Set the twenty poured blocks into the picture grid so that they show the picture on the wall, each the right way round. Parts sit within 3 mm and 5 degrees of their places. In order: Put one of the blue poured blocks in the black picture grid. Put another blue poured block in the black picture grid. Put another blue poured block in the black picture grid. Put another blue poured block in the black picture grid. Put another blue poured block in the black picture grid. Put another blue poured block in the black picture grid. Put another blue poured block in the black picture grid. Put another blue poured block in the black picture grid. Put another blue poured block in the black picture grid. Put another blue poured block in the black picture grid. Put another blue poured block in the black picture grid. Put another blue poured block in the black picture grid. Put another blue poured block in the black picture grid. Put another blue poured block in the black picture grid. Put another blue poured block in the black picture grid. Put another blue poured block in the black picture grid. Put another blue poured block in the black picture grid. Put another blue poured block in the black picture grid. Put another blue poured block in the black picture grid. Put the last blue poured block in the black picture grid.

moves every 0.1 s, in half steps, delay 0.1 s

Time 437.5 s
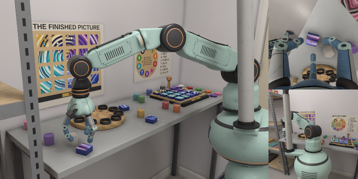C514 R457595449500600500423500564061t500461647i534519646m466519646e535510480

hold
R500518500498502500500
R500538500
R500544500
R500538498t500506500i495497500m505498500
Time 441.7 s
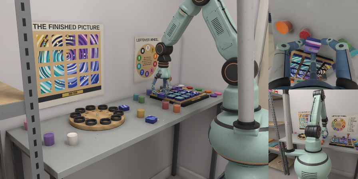C514 R547590589499600499440500580049t500468646i529516646m472516646e584464545

R565502608502504500500
R567502610502506500500
R567502610502506500500
R565500610502504498500
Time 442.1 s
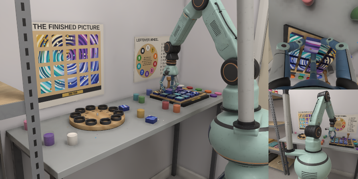C514 R562590613499600499443500582049t500468646i529516646m472517646e589469557

R565500610502504498500
R565502608502506500500i492496498m506496499
R567502608502506500500
R567502608502504500500
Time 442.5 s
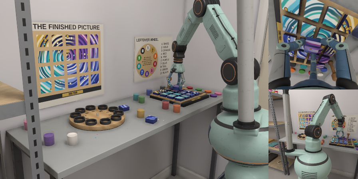C514 R577590636499600499446500584049t500468646i528516646m472516646e594477570

R564502602502504500500
R558504593502504500500
R544512571502504500500
R529520547
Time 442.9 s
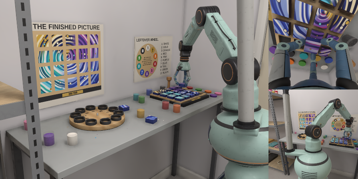C514 R591591657500600500449500586049t500468646i528516646m472516647e600489582

R513526524
R503526507
R500514502
R500504500
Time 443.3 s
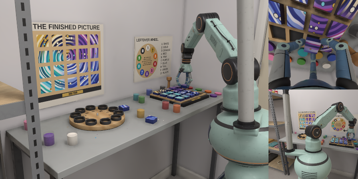C514 R593596662500600500449500586049t500468646i528516646m472516647e601493585

hold
hold
R500506500500502500500t500506499i491495497m509496497
R500512500t500511497i486492495m514493495
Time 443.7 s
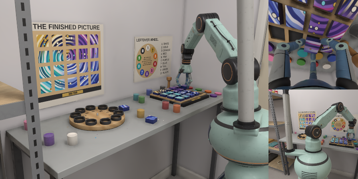C514 R593596662500600500450500586049t500468646i528516646m472516647e601493585

R500514500t500513496i483490493m517491493
R498514500
R500514500
R500512500t500509497i487493495m512494496
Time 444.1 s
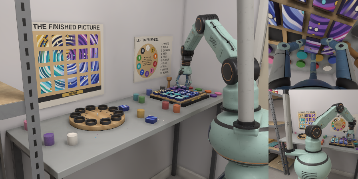C514 R593599662500600500450500587047t500469646i528516646m473516646e601494586

R500510500t500503499i495498499m504498499
R500506500t500499500i501501500m499501500
Rt500497500i503502500m497502500
Rt500497500
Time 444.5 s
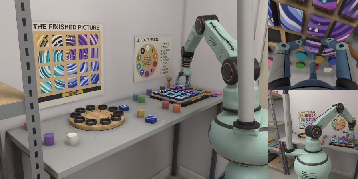C514 R593601662500600500450500586051t500467646i529517646m471517646e601495587

hold
hold
R500484500i503501500
R498468498t500497500i506503501m497501500
R490462492500504500500i504502500m497502500
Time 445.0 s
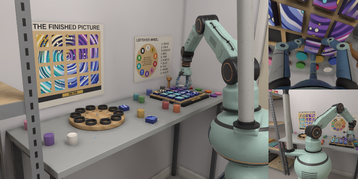C514 R593598662500600500450500586055t500464646i531518646m470518646e601493586

R478466480500508500500t500497500
R458480459500514498500i500501500
R436492443500522498500
R421498427500528500500
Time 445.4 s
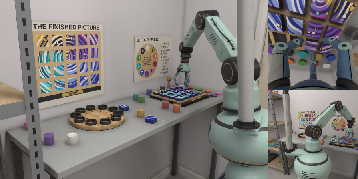C514 R587593655500600500457500590062t500461646i534520646m467519646e596486579

R411498417498530500500
R408498411498530500500
R408500411498530500500
R409500413500530500500
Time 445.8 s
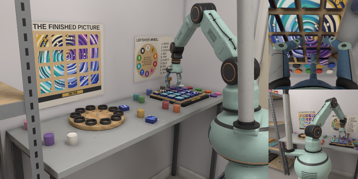C514 R570593640500600500476500597062t500461646i534520646m467519646e590480571

R409500413500530500500
R409498413498530500500
R407498414498530500500
R409500415498530500500
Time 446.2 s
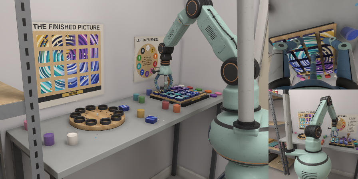C514 R547593618500600500501500600062t500461646i534520646m467519646e579475559

R411500415498530500500
R409500413500530502500
R407500414500530502500
R409500413498530500500
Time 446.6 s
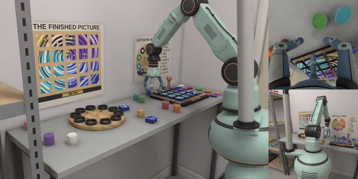C514 R527593600500600501524499597062t500461646i534520646m467519646e571474550

R409500413498530500500
R407500414500530500500
R409500415500530500500
R419502424498528502500
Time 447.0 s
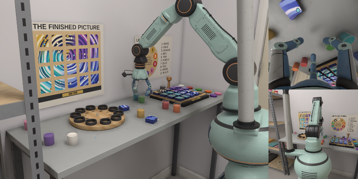C514 R506593580501600500545499589062t500461646i534520646m467519646e562476542

R429504436498524502500
R451510454500518500500
R470514471500512500500
R487512486
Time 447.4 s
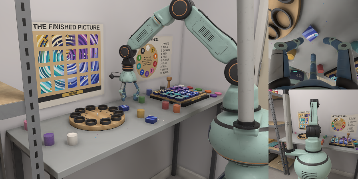C514 R493594568501600500559499581062t500461646i534520646m467519646e556480538

R495504497
hold
hold
R494518503
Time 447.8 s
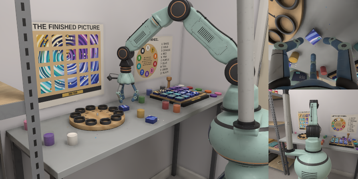C514 R492595567500600500560500580062t500461646i534520646m467519646e555480538

R491538504
R493544503
R498538500t500506500i495497500m504497500
R502526500t500512500i490494500m510494500
